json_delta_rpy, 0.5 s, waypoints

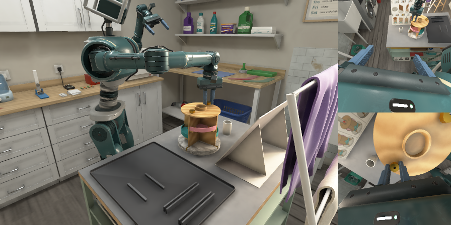R 538 -191 207, 0 1 -100, -96 -27 0, 24. L 276 283 538, 61 -48 -63, -75 -61 -26, 110. Base. Camera 381 -1131 532, -4 93 -37, 100 3 -1

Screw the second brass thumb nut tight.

{"right": {"position": {"x": 0.0, "y": -0.1, "z": 0.0}, "rotation": {"roll": 0.0, "pitch": 0.3, "yaw": -38.2}, "grip": 0.35}, "left": {"position": {"x": 0.0, "y": -0.2, "z": 0.1}}, "base": {"forward": -0.2, "left": -0.2, "turn_left": 0.0}}
